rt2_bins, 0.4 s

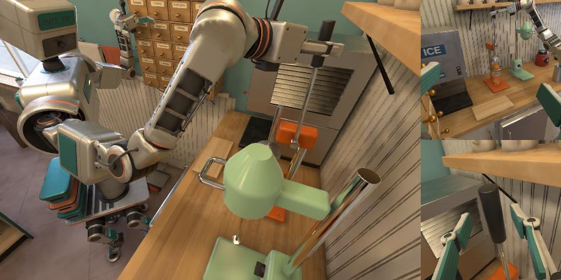R 709 -623 647, 98 8 -16, 10 -99 8, 63. L 424 226 564, 35 -93 -7, -90 -32 -29, 144. Camera 307 -945 752, 31 70 -64, 92 -39 2

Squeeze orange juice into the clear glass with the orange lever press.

0 78 131 133 128 129 128 144 128 128 128 128 128 128 0
